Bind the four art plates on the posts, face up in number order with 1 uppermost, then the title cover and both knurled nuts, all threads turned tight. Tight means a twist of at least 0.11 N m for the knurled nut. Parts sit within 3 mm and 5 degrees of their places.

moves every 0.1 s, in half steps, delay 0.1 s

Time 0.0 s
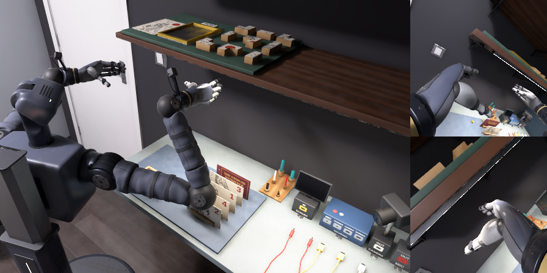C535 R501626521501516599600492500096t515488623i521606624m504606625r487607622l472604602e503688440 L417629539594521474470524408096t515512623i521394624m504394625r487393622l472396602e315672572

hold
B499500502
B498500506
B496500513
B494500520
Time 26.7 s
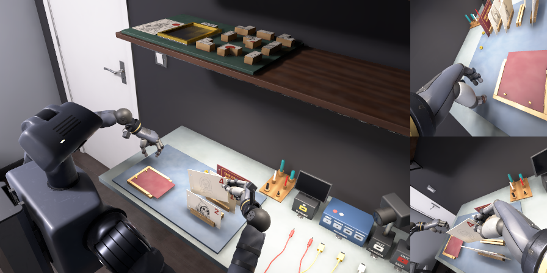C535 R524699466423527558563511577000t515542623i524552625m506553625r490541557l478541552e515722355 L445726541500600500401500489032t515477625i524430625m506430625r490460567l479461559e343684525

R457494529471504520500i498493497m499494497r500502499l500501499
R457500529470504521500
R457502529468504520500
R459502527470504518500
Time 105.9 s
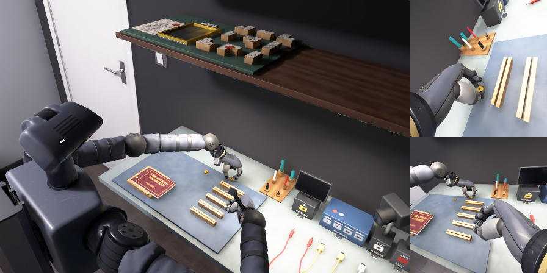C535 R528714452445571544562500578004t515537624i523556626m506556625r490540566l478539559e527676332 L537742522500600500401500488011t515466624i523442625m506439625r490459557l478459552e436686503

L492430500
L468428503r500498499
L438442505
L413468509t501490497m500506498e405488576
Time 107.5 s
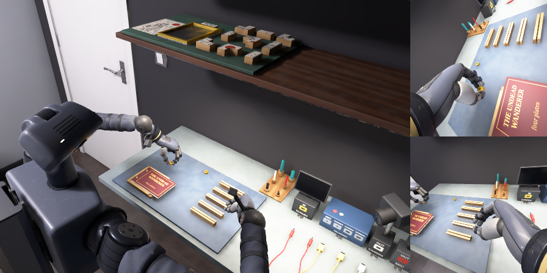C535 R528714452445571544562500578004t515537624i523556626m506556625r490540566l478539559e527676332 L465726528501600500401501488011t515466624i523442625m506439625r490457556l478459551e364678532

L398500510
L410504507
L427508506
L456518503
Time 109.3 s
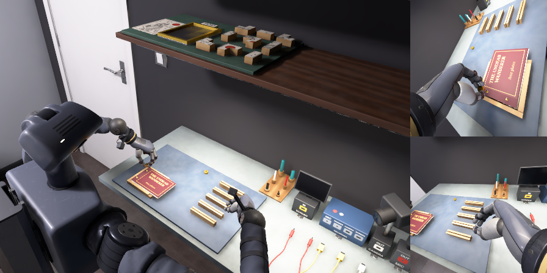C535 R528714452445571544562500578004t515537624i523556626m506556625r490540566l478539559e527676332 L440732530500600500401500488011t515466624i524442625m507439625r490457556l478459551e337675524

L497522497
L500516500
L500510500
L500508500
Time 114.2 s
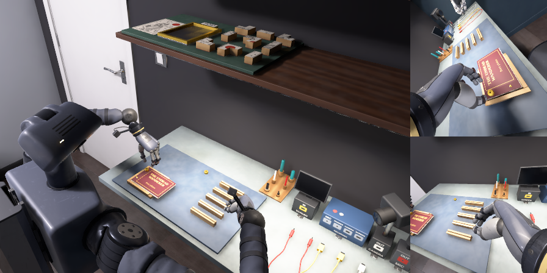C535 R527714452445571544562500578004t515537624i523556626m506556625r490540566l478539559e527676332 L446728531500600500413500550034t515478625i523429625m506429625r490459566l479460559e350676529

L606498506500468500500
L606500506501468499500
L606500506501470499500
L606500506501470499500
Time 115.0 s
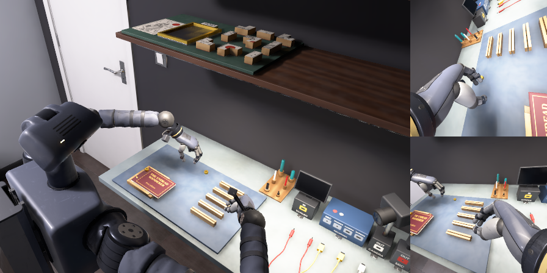C535 R528714452445571544562500578004t515537624i523556626m506556625r490540566l478539559e527676332 L492727533499600499400499506034t515478625i523429625m506429625r490459566l479460559e389676531

L577522505501476499500
L543534504501488499500
L514534502501496499500
L500520503
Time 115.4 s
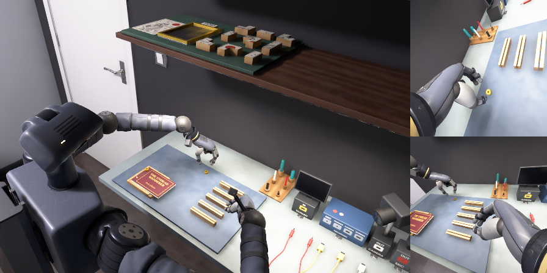C535 R528714452445571544562500578004t515537624i523556626m506556625r490540566l478539559e527676332 L508731534500600499401500489034t515478625i523429625m506429625r490459566l479460559e405677527

L500504500
hold
hold
hold
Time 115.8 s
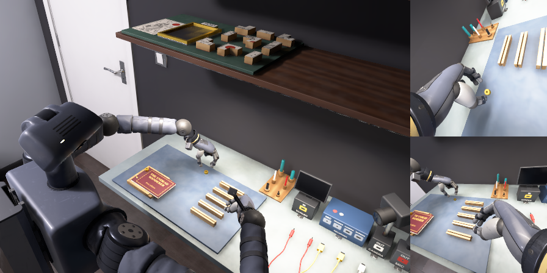C535 R527714452445571544562500578004t515537624i523556626m506556625r490540566l478539559e527676332 L508734534500600500401500489034t515478625i523429625m506429625r490459566l479460559e405678527

hold
hold
L499520501
L499540504
L499544504
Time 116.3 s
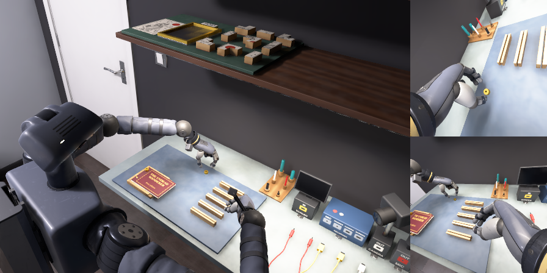C535 R527714452445571544562500578004t515537624i523556626m506556625r490540566l478539559e527676332 L508737534500600500401500489034t515478625i523429625m506429625r490459566l479460559e405679527

L500534503
L500524500
L500514500
L500508500
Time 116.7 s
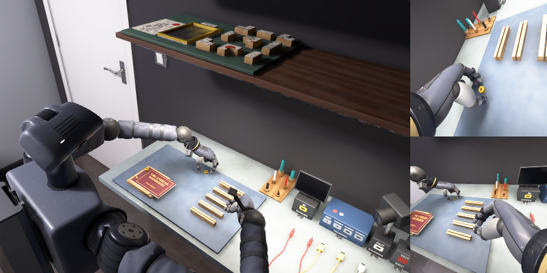C535 R527714452445571544562500578004t515537624i523556626m506556625r490540566l478539559e527676332 L508743535500600500401500489034t515478625i523429625m506429625r490459566l479460559e406683526

hold
hold
Lt500495500i500504500m500504500
Lt500494500i500505500
Lt500494500m500504500
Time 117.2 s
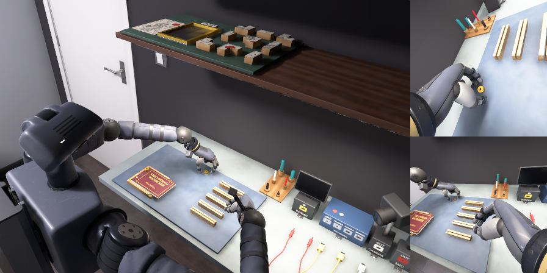C535 R527714452445571544562500578004t515537624i523556626m506556625r490540566l478539559e527676332 L508744535500600500401500489032t515477625i523430625m506430625r490459566l479460559e406684525

Lt500495500i500505500m500504500
Lt500495500i500505500m500504500
Lt500495500i500505500m500504500
Lt500495500i500505500m500504500
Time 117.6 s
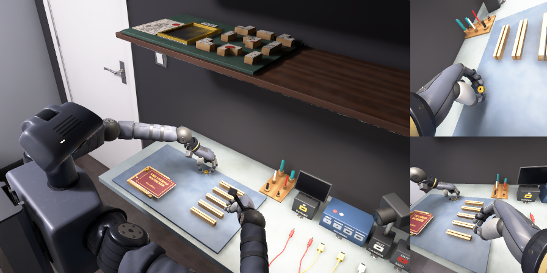C535 R527714452445571544562500578004t515537624i523556626m506556625r490540566l478539559e527676332 L508744535500600500401500489019t515470625i523436625m506435625r490459566l479460559e406684525

Lt500495500i500505500m500504500
Lt499500500i500505500m500499500
Lt500496498i500501499m500501499r500500499
Lt501491497i499502499m500503499r500500498l500500499
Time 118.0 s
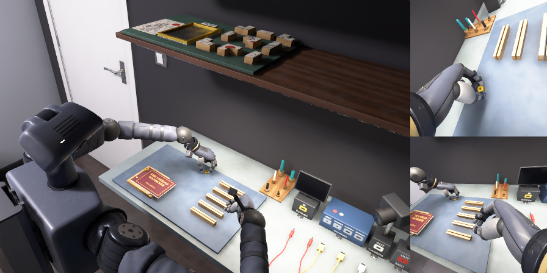C535 R527714452445571544562500578004t515537624i523556626m506556625r490540566l478539559e527676332 L508744535500600500401500489013t515468625i524441626m506438625r490459566l479460559e406684525

Lt502489497m500504499r500500497l500500497
Lt501493498i499503499r500500497
Lt501492498i500504498r500500497
Lr500500497l501499498
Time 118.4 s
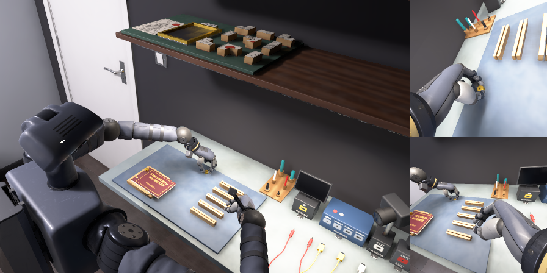C535 R527714452445571544562500578004t515537624i523556626m506556625r490540566l478539559e527676332 L508744535500600500401500489012t516466624i523440626m507437625r490459564l479460557e406684525

Lm499505498r500500497l501499498
Li499504499r500500497l500499498
Lr500500497l500500498
Lt500491497l500500498
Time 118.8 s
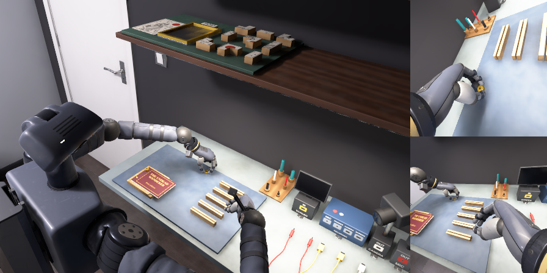C535 R527714452445571544562500578004t515537624i523556626m506556625r490540566l478539559e527676332 L508744535500600500401500489011t516466624i524441625m506438625r490459560l479459555e406684525

L500498500r500499497l500499498
L500486500l500499498
R497500503501498499500 L500468500i499505499e500474506
R482500513504494493500 L497444500r499499499e495464509
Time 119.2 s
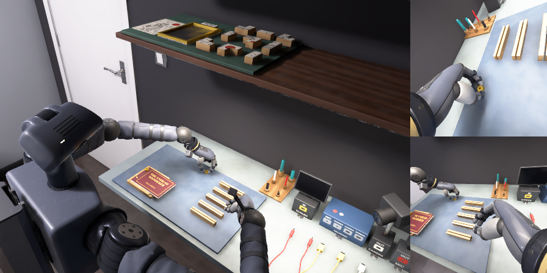C535 R528714452445571544562500578004t515537624i523556626m506556625r490540566l478539559e527676332 L508743535500600500401500489011t515465624i524441625m506438625r490459557l478459552e406683525

R466500525507490487500 L490424499m500505498
R448502539509486481500e514508529 L461430492t501490497r499498499
R438502546512482475500 L429450486
R433500549512480473500 L406474481i499505498m500506498
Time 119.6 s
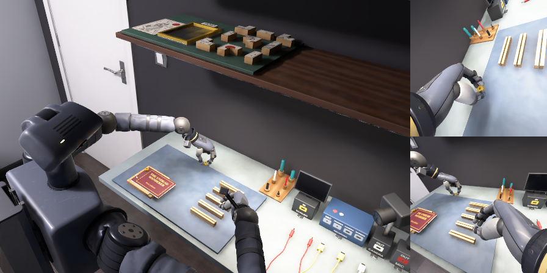C535 R521715457448574543556491582004t515537624i523556626m506556625r490540566l478539559e529678336 L505730534500600500401500489011t515466624i524441625m506438625r490458556l478458551e401675528

R433502549512482473500 L394492479
R433504549512482473500 L391500476
R434504548512480473500 L391500476e394488506
R434504548512480473500 L391500476499500501500e395486499
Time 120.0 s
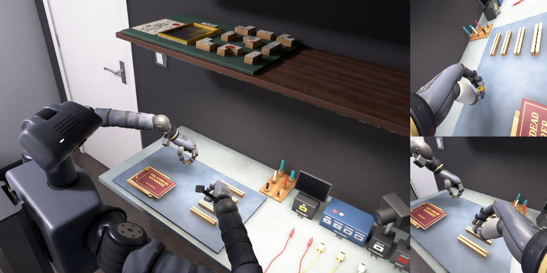C535 R507716468458580543540474588004t515537624i523556626m506556625r490540566l478539559e532683346 L483726530501600500401501489011t515466624i524441625m506438625r490457556l478458551e379673533

R434502548513482474500e507534563 L393500478
R436502549513482474500 L393502478
R436502549512480473500 L391502476
R434506548512480473500 L391502476
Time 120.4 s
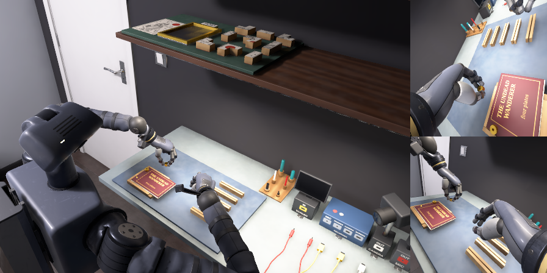C535 R493716479468583545520459589004t515537624i523556626m506556625r490540566l478539559e534691360 L460726525501600500401501488011t515466624i524441625m506438625r490457556l478458551e356671531

R434504548513482474500 L396502477
R435504547513482474500 L404504480
R434506548510482474500 L420506483
R431516551510482474500 L450516489
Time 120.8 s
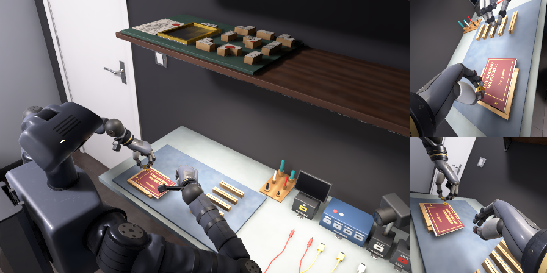C535 R479717489478584549498450586004t515537624i523556626m506556625r490540566l478539559e532698376 L437727520501600500401501489011t515466624i524441625m506438625r490457556l478458551e334670522

R433528552510484477500e473528576 L480526495
R440546548507490487500 L496520499
R451552539504494493500 L500508500
R466544525
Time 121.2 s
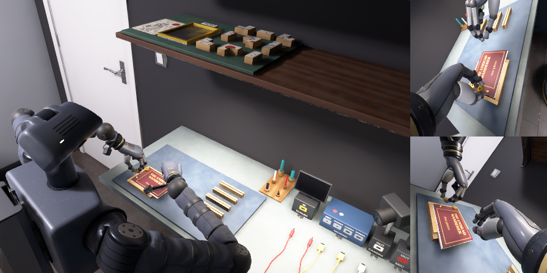C535 R465724501486584552480446582004t515537624i523556626m506556625r490540566l478539559e527705392 L431731518500600500401500489011t515466624i524441625m506438625r490457556l478458551e327670518

R478530515
R489516506
hold
hold
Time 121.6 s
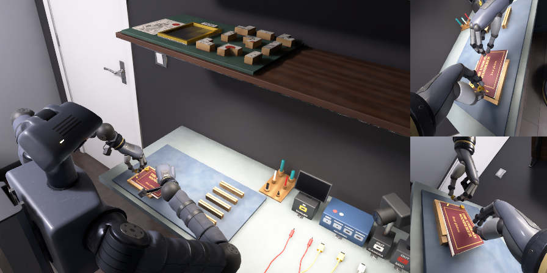C535 R459731505486584553478446581004t515537624i523556626m506556625r490540566l478539559e522711397 L431731518500600500401500489011t515466624i524441625m506438625r490457556l478458551e327670518

hold
hold
R500500500
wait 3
R500510500 L497512497t502490497m500506497
R500520500 L497522494
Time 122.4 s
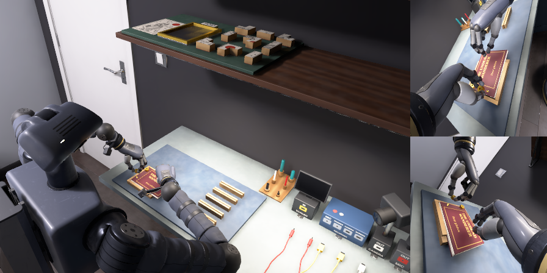C535 R460731505486584553478446581004t515537624i523556626m506556625r490540566l478539559e522711397 L431731518500600500401500489011t515466624i524441625m506438625r490457556l478458551e327670518

R499524499 L498524496
R500522500 L499522499
R501518499 L499516499
R500510500 L499510499
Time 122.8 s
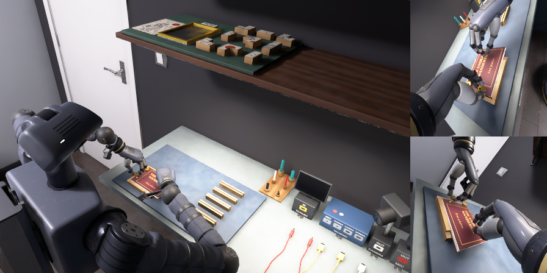C535 R459735505486584553478446581004t515537624i523556626m506556625r490540566l478539559e520714395 L430735518500600500401500489011t516466624i524441625m506439625r490457556l478458551e328671518

R500506500 L500508500
R500504500 L500508500
R500506500
R500506500
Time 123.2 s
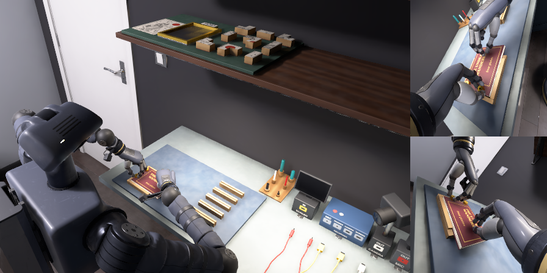C535 R459737505486584553478446581004t515537624i523556626m506556625r490540566l478539559e520715395 L430738518500600500401500489011t516466624i524441625m506439625r490457556l478458551e328671519

R500506500 Lt500490497
R500508500t501498501
hold
hold
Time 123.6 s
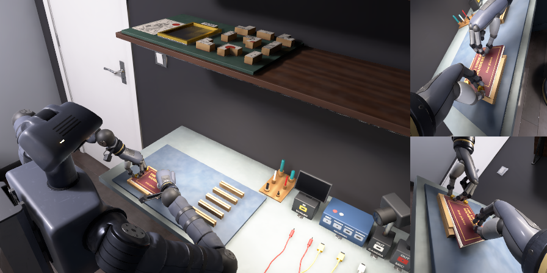C535 R459738505486584553478445581001t515540623i523556626m506556625r490540566l478539559e519715395 L430738518500600500401500489011t516466624i524441625m506439624r490457556l478458551e328671519

Rt501495502
Rt501494502
hold
Rt501493502
Rt501492502
hold
Rt500491502 Lt499490497
R500506500
Rt500491502 L500500500500504500500t499488496i499506498
Rt501490502 L500500500501528501500t500487496m500507497
L499500501501554501500
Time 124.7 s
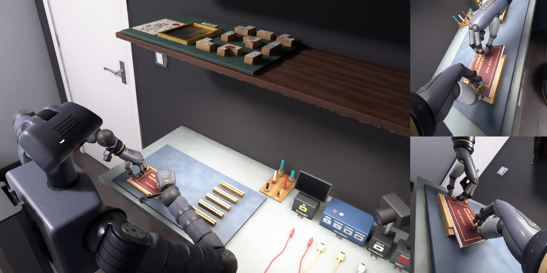C535 R459738505486584553478445581002t515540624i523556626m506556625r490540566l478539559e519715395 L430738518500600500401500490011t516466624i524441625m506439625r490457556l478458551e328671519

L500500503500568500500
Rt500490502 L500500503500574500500
Rt500489502 L500500503500580500500i498506498
L500500503500590500500e556506530
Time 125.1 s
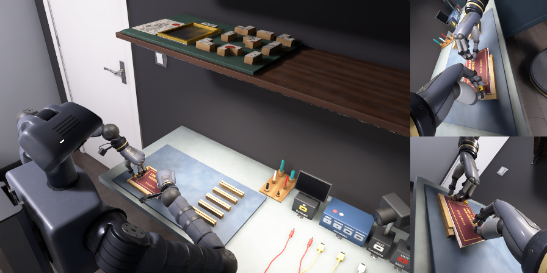C535 R459738505486584553478445581002t515539624i523556626m506556625r490540566l478539559e519715395 L430738518500600500407499535010t516466624i524441625m506439624r490457556l478458551e332672521

L500500503500600500500
Rt500489502 L500500503500602500500
L501500501499602501500
L501500501500604503500e595506527
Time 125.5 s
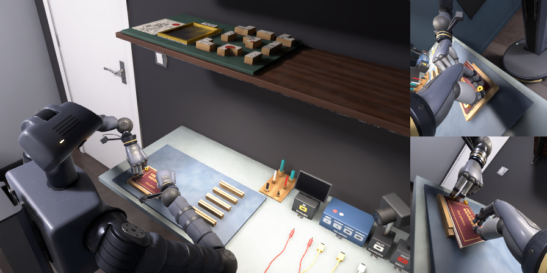C535 R459738505486584553478445581003t515538624i523556626m506556625r490540566l478539559e519715395 L430738518501600500452500588011t516466624i523441625m506439624r490457556l478458551e346674528

L503500503501604501500
L504500501501604501500
Rt500489503 L503500500501604501500e581498509
L503500500501604501500
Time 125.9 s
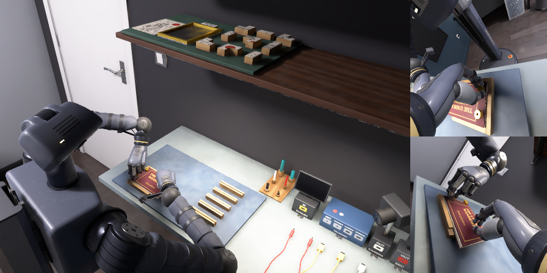C535 R459738505486584553478445581003t515538624i523556626m506556625r490540566l478539559e519715395 L430738519501600500527500596011t516466624i523441625m506439624r490457556l478458551e365676532

L503500500501600501500t498487496e565482503
L503500500501588501500e555464502
L503500500503570500500t498491498i500504499m500504499e543456501
L503500500503542500500t500498500i500501500m500501500
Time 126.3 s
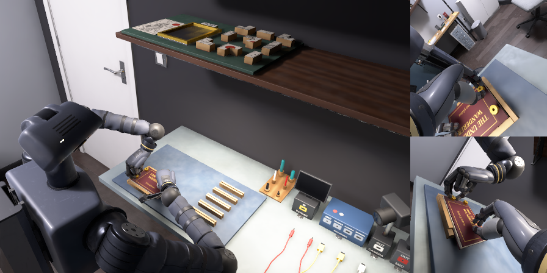C535 R459737505486584553478445581003t515538624i523556626m506556625r490540566l478539559e519715395 L430738519500600499584500555011t516466624i523441625m506439624r490457556l478458551e379672533

Rt501488503 L501500501501508501500t500501500i500499500m500499500
L500502500501468501500t500502500i499498500m500498500
L500502500500436500500t500504499i499497499m500497499
L500502500500412500500i500497500m500497500e458504502
